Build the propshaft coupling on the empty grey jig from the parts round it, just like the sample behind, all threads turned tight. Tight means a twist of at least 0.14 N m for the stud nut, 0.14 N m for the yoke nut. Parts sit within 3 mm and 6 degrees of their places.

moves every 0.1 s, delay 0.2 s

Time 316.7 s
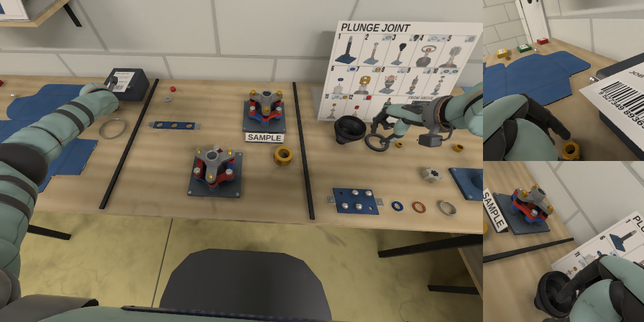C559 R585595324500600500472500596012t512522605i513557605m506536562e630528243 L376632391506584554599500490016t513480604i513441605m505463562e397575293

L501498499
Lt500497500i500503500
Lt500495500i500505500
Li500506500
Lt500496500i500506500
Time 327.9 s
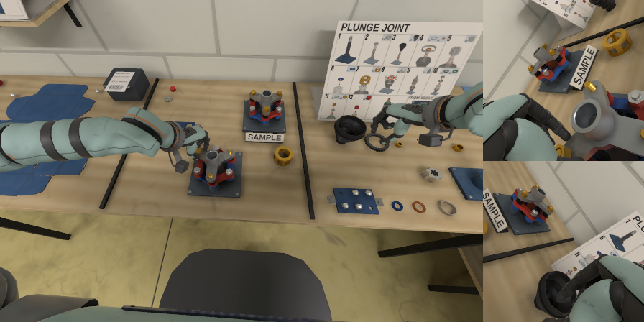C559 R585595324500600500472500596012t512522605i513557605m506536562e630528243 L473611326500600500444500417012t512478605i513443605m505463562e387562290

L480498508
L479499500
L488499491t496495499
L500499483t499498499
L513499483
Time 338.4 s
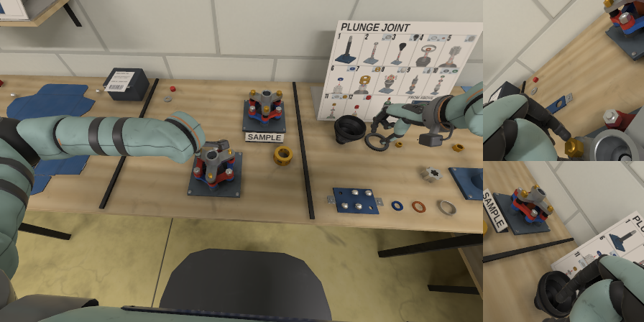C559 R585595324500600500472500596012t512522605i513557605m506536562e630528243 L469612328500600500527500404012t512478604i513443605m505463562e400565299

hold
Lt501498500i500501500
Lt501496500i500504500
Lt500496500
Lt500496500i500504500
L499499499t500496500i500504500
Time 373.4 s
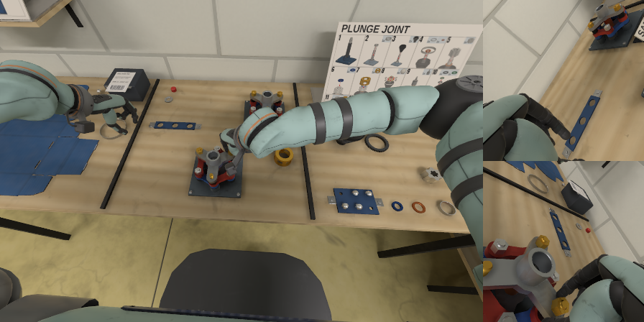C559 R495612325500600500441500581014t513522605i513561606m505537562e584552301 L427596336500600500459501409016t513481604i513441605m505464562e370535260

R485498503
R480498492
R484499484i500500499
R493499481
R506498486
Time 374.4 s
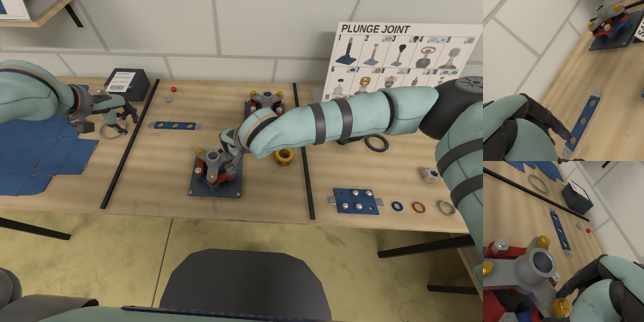C559 R495612325500600500441500581014t513522605i513562606m505537562e583551301 L427595336500600500459501409016t513481604i513441605m505464562e370535260

R485498502
R480499492
R485499484
R493498481
R506498487
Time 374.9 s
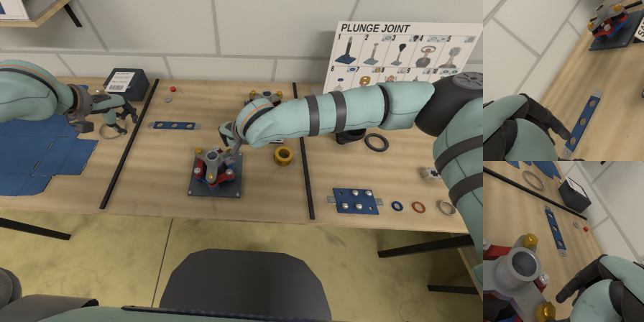C559 R490612327500600500441500581015t510519605i512556605m505537562e577552303 L426595336500600500459501409016t513481604i513441605m505464562e370534260

R517499495
R521499506
R519499515i500499500
R511499517i499494499
R497499513
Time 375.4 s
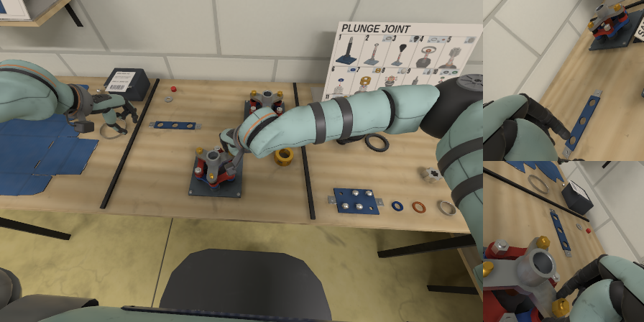C559 R495612325500600500441500581014t513522605i513562606m505537562e584551301 L427595336500600501459501409016t513481604i513441605m505464562e371534261

R485498503i500499500
R480498492
R484498484
R493498481
R506499486
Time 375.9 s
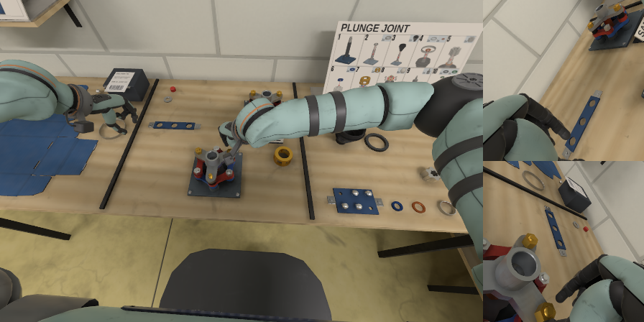C559 R490612327500600500441500581016t509518605i513557606m505537562e577552303 L426595336500600500459501409016t513481604i513441605m505464562e370534260

R517499494
R521499506
R519499514i500498499e513495496
R510499516i499493498
R496498512
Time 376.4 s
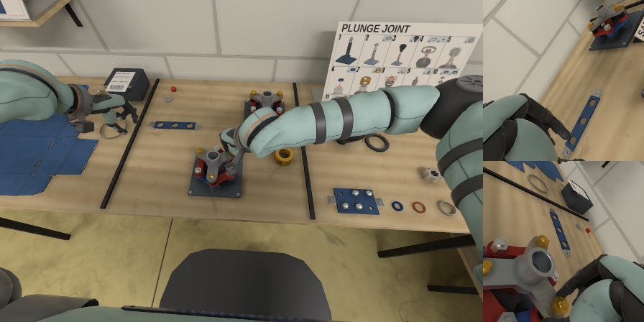C559 R495612325500600500441500581014t513522605i513561606m505537562e583551301 L427595336500600500459501409016t513481604i513441605m505464562e370534260

R484498503i500499500
R480498493
R485499484
R493498482
R504498492
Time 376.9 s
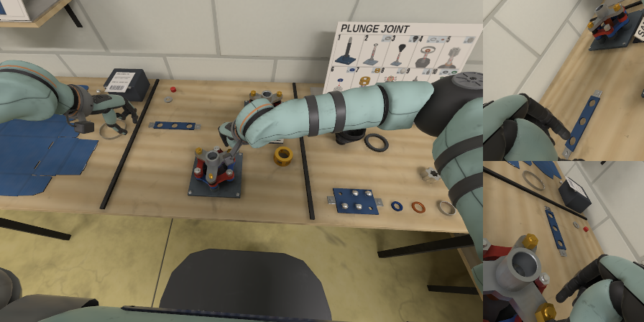C559 R490612327500600500441500581016t509518605i513557605m505537562e577552303 L426596336500600500459501409016t513481604i513441605m505464562e370534260

R513499504
R511500505
R505500501
hold
hold
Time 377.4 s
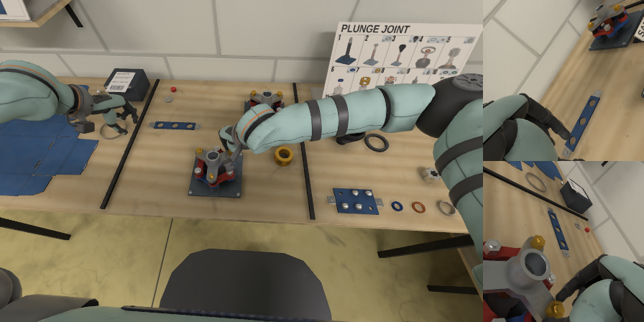C559 R492612326500600500442500581012t513522605i513557605m505537562e579552302 L427595336500600500459501409016t513481604i513441605m505464562e370535260

hold
R501499499
R502498499 L502497499500499500500
R507492499500501500500 L508493498500498500500
R515486499 L517490497500497500500
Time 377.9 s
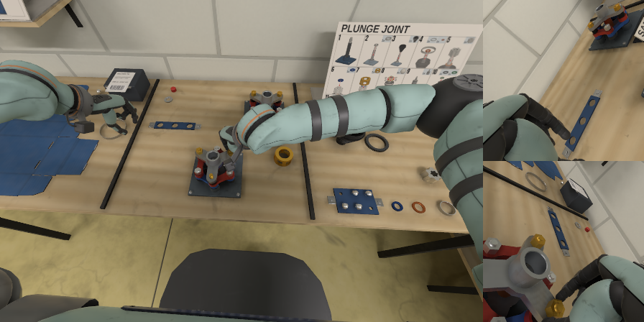C559 R493612326500600500442500581012t513522605i513557605m505537562e580552302 L427595336500600500459501409016t513481604i513441605m505464562e370534260

R531485499500503500500 L533495500500493500500
R546487499500505500500 L548503503500489500500
R556489500500506500500 L559507505500487500500
R560490501500506500500e547485473 L564509505500486500500
R560491501500506500500 L567510497501485500500e547527560
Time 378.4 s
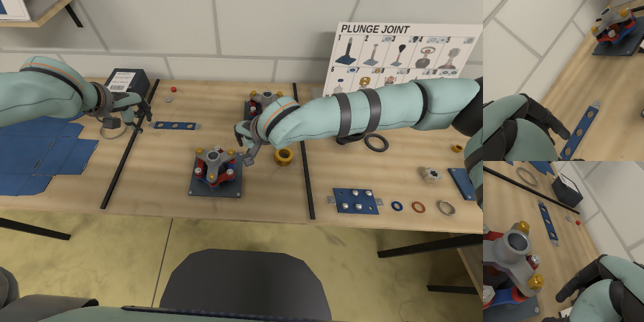C559 R508606326500600500446500584012t513522605i513557605m505537562e597546296 L443595337500600500471500404016t513481604i513441605m505464562e376545277

R560490502500507499500 L566510488501485500500
R561489503500507499500 L563509481501486500500
R561490503499506500500 L558511477500486500500
R561490502499506500500 L550515478500488500500
R561491499500506499500 L539518483500490500500
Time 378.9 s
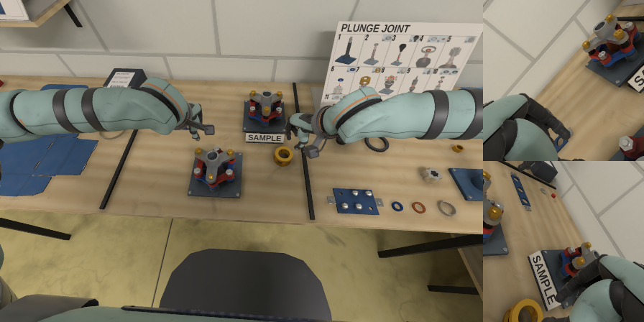C559 R541602327500600500457500590012t513522605i513557605m505537562e619538274 L478601332500600500498500400016t513481604i513441605m505464562e406555304

R559491496500506499500 L521519490500494499500
R557490494500507499500 L506517496
R551490495500506499500 L499510498
R544492496500505500500
R533494497500504500500
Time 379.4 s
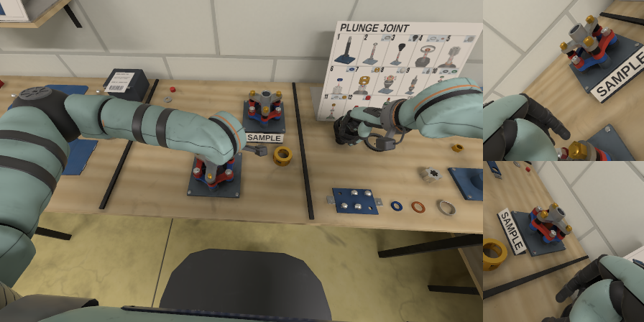C559 R573597325500600500468500595012t513522605i513557605m505537562e629530249 L491611326500600500510500400016t513481604i513441605m505464562e419561309

R522495499500503499500 L499499500
R510497500
hold
hold
hold
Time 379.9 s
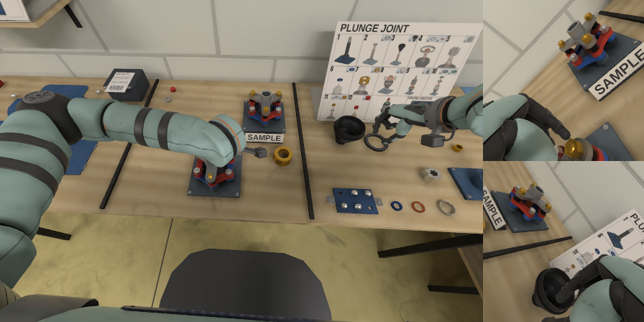C559 R587595325500600500473500596012t513522605i513557605m505537562e630528243 L491612326500600500510500400016t513481604i513441605m505464562e419561309

R499498499
hold
L500499499500498500500
L499500499500497500500
L499500499500497500500
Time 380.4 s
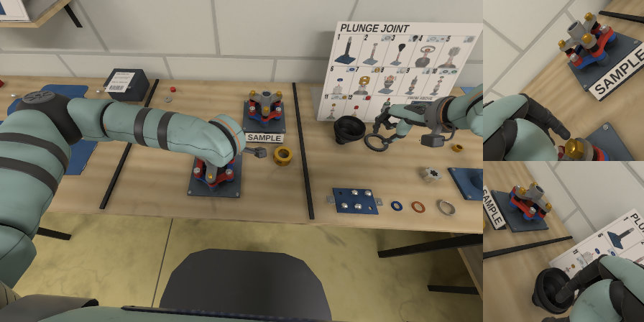C559 R587595325500600500473500596012t513522605i513557605m505537562e630528243 L491612326500600500511500401016t513481604i513441605m505464562e419561309

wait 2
Lt500498500i500502500
Lt500495500i500504500
Li500504500
Lt500496500i500504500
Lt500496500i500504500
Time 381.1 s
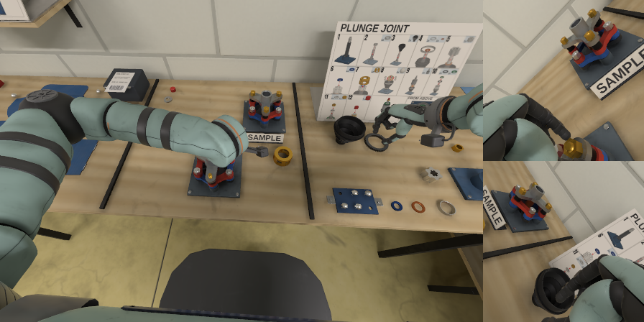C559 R587595325500600500473500596012t513522605i513557605m505537562e630528243 L491612326500600500514500401012t513478604i513443605m505464562e420561309

Li500504500
Lt499496500i500505500
Lt499500500i500501500
Lt501487496i502513495m500500499
Lt503475489i505525488m500500498
L499499499500502500500t505466481i507533480m500500497
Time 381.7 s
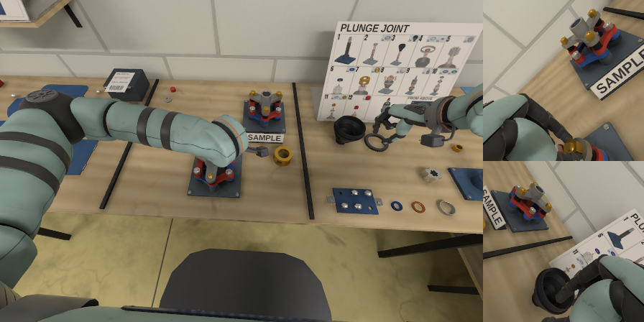C559 R587595325500600500473500596012t513522605i513557605m505537562e630528243 L491612326500600500514500401004t513473604i513448605m505464561e420561309

L499498499500510500500i507532481
L499498499500518500500t504467482i507532481m500500497
L499498499501522500500
L499498500501523500500m500500497
L500498500500523500500
L500498500500523500500
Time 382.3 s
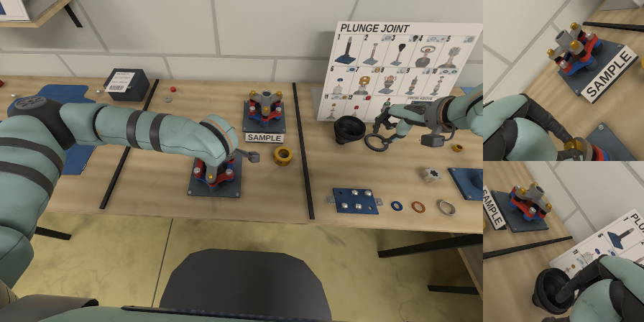C559 R587595325500600500473500596012t513522605i513557605m505537562e631528243 L491612326500600501486501401003t515472604i513449605m505464558e412563306

L500498500500523500500m500500498
L500498499500522500500
L501498499500514499500
L501498499t497468483m500499498
hold
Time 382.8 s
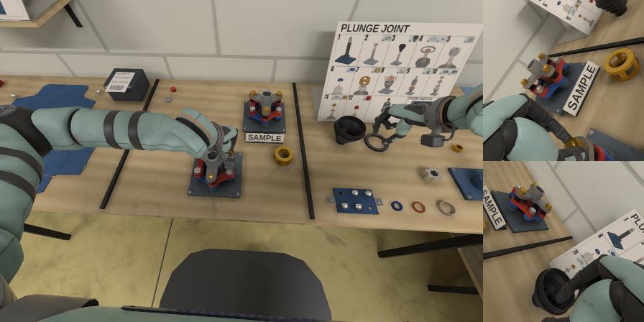C559 R587595325500600500473500596012t513522605i513557605m505537562e631528243 L491612327500600501448500415002t519471604i513449605m505464555e404563302

hold
L501498499500508500500
L501498499500516500500
L501498499500512500500t496468483i507532481
hold
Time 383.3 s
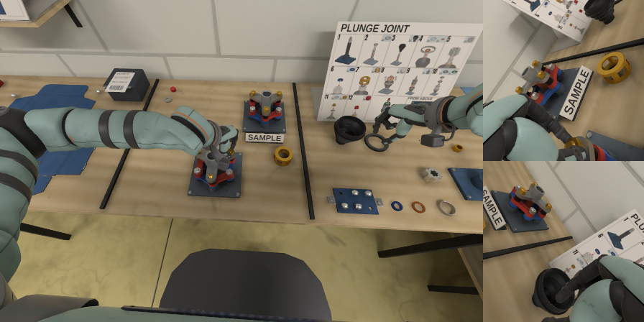C559 R587595325500600500473500596012t513522605i513557605m505537562e631528243 L491612327500600501440501420003t519471604i513449605m505463553e402562301

Lt495468482
hold
Lt497475489i505526487
L501497498t498491497i502509497
Lt500501500i500499500
L501497498t500501500i500499500
Lt500501500i500498500
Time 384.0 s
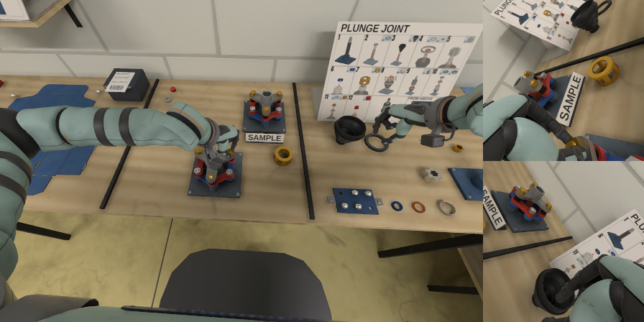C559 R587595325500600500473500596012t513522605i513557605m505537562e631528242 L491612327500600501434501425005t520473604i513448605m505463553e402562301

Lt500501500i500498500
Lt499506500i500496500m500500501
Lt496506500i500495500m500502503
Lt495504500m500502506
Lt495502500i500499500m500501506
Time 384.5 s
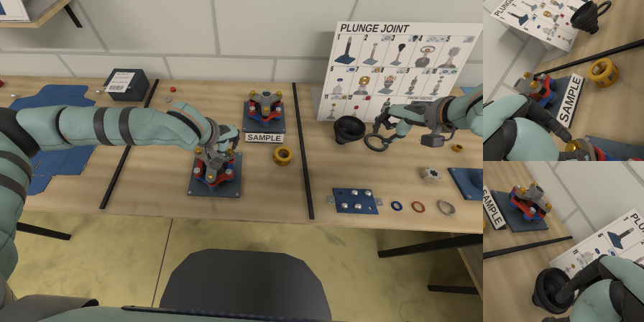C559 R587595325500600500473500596012t513522605i513557605m505537562e630528243 L491612327500600501434501425012t519478604i513443605m505463554e402562301

L498499499m500500505
Lt498500500m500499504
Lm500500502
Lm500499501
Lt499500500m500499501
L500498500500504500500
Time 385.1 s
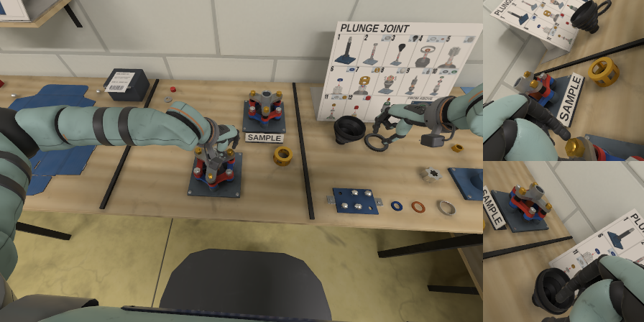C559 R587595325500600500473500596012t513522605i513557605m505537562e631528243 L491612327500600501434501425014t513479604i513442605m505464561e401562301

L500498500500509500500
L499499500500516499500
L499499499500523498500
L499499500500527498500
L500499500500528498500
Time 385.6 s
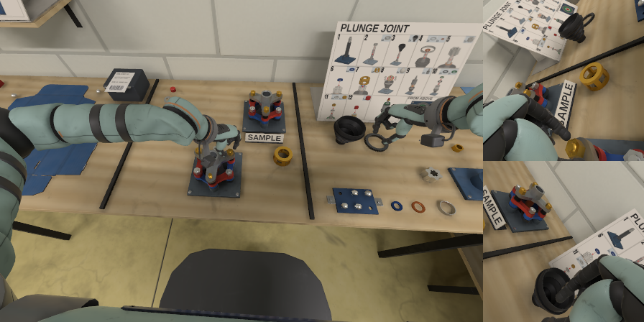C559 R587595325500600500473500596012t513522605i513557605m505537562e630528243 L491612327501600500418501442014t513479604i513442605m506463562e399560300

L499499500501528498500
L499499500501527498500
L500499500501523499500
L500499500501517499500
L499499499501510499500
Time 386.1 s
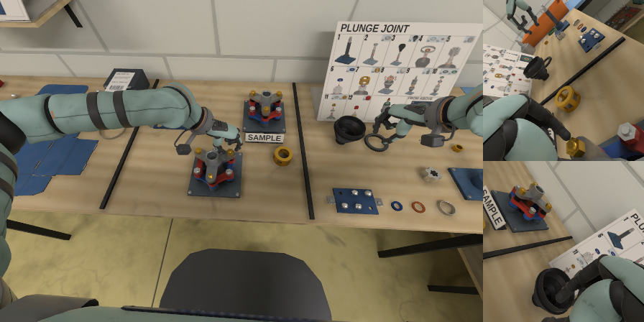C559 R587595325500600500473500596012t513522605i513557605m505537562e631528243 L492612327504600500401504488014t513479604i513442605m506463562e399558300

hold
L499499499500501500500
hold
Lt500501501
L500499499t500496500i500504500
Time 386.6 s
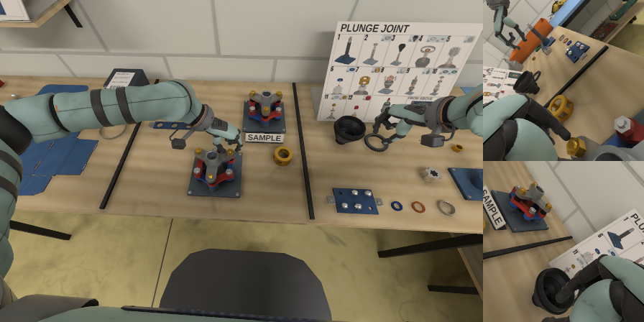C559 R587595325500600500473500596012t513522605i513557605m505537562e631528243 L492612327505600500400505497014t513479604i513442605m506463562e400558301

hold
Lt500495500i500504500
Lt500496500i500505500
Lt500501500
Li500505500
Lt500498500i500501500
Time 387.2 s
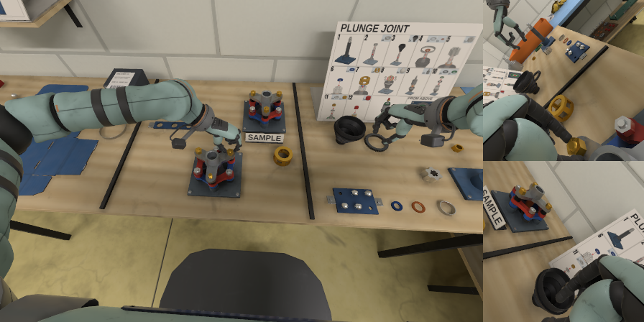C559 R587595325500600500473500596012t513522605i513557605m505537562e631528243 L492612327505600500400505497008t513476605i513447605m506463562e400558301

Lt502480493i503517493m500500499
Lt505463482i507532481m500500497
Lt507455470i510539469
L499499497t509459473m500500497
L498499492t510472480i509536471m500500497
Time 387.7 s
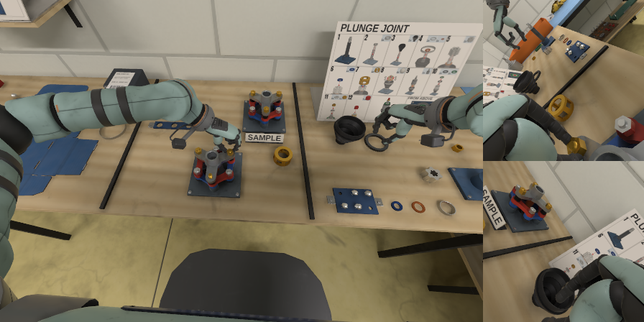C559 R587595325500600500473500596012t513522605i513557605m505537562e630528242 L492612328505600500400505497000t508468602i513452604m506463561e400559300

L494497490t509483488i508532474
L492497490m500500498
L492499492t509482487i508532475m500500498
L492502495i507530475
Li508531474m500500498
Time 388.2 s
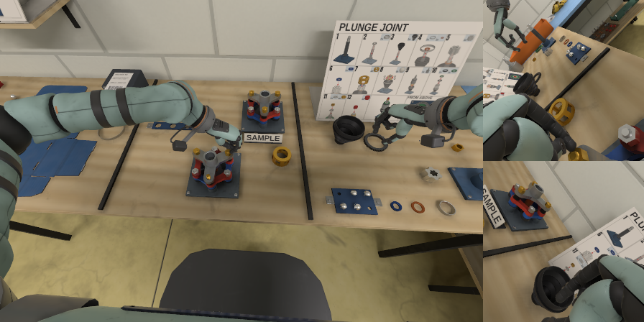C559 R586595324500600500473500596012t513522605i513557605m505537562e629528242 L492611325506600500400506497000t508451595i515460602m505461558e398558300

Lm500500498
L498498499500500500500t509486490i507529477m500500498
Lt507492495i506523483m500500498
Lt506498499i504515489m500500498
L495499498t505503503i503508494m500500498
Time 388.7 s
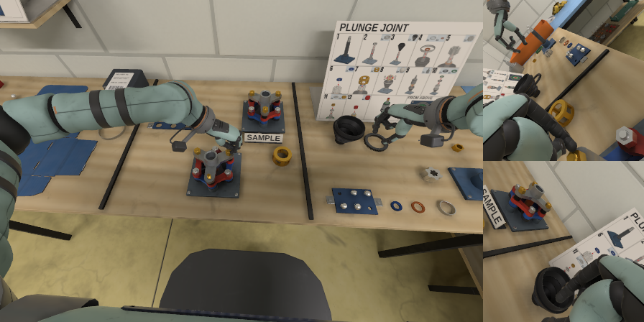C559 R586595324500600500473500596012t513522605i513557605m505537562e629528242 L493611325506600500400506497000t508451596i515461601m505460557e399558300

Lt504509505i502502498m500500498
Lt504516507i501495502m500500498
Lt504517506i501494502m500501499
Lt503512506i499488503m500504508
Lt503516506m500502507
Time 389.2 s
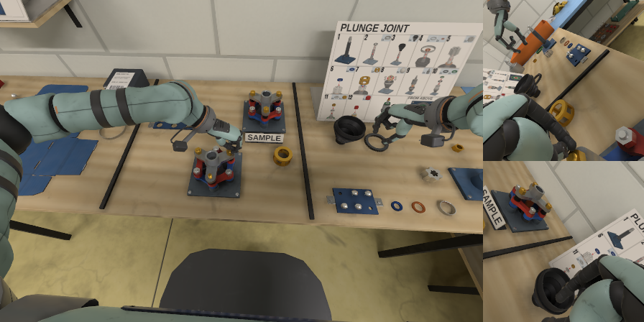C559 R587595325500600500473500596012t513522605i513557605m505537562e630528242 L493611325506600500400506497000t508457599i516458602m505460554e399558300

L498497499t505527506i499486502
L498495499t506533505i498490501m500500503
L497494499t507534503m500501502
L496495500t504532501
L496497501t500511500
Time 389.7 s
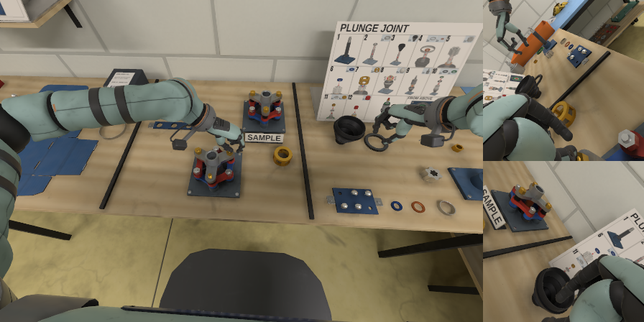C559 R587595325500600500473500596012t513522605i513557605m505537562e630528243 L493609325506600500400506497007t513472603i514442605m505463561e399557301

L496498502500499500500t497493500i499500500
L495500503501498501500t499489500
L495500503t498490500
L496500502
hold
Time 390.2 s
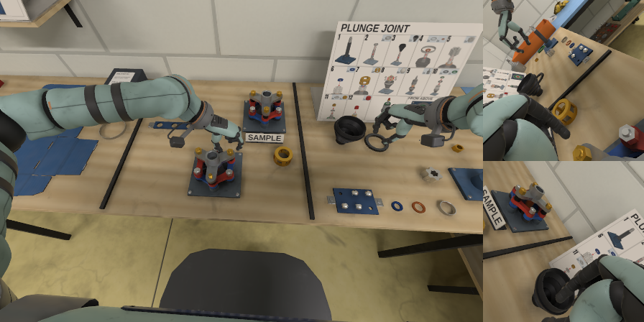C559 R587595325500600500473500596012t513522605i513557605m505537562e630528242 L491609327505600501400505495020t514485605i513440605m505463562e399556300

Lt500499500
hold
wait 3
L500498498
hold
hold
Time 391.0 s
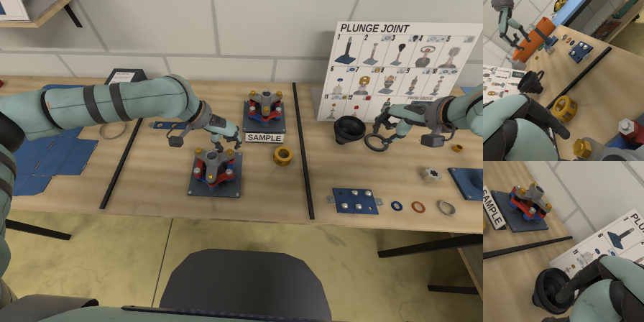C559 R587595325500600500473500596012t513522605i513557605m505537562e631528243 L491609327505600501400505495017t513481605i513440605m505463562e399556300

L500494499500494500500
L499489499500488500500
L499491498500481500500
L499496498499474501500
L499500498499469501500
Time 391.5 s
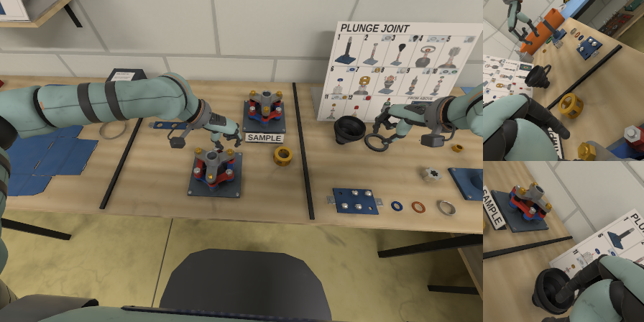C559 R587595325500600500473500596012t513522605i513557605m505537562e630528242 L491606327505600502403505478017t513481605i513440605m505463562e397553300

L499502498500467500500
L500502498500466499500
L500502498500466499500
L499503499501469499500
L499505499501473500500
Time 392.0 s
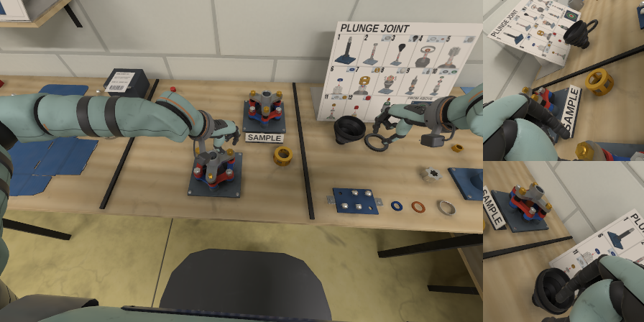C559 R587595325500600500473500596012t513522605i513557605m505537562e631528243 L491608327503600503433504426017t513481605i513440605m505463562e400556301

L500508498500482500500
L500510498500491500500
L499506499
L499501499500499500500
hold
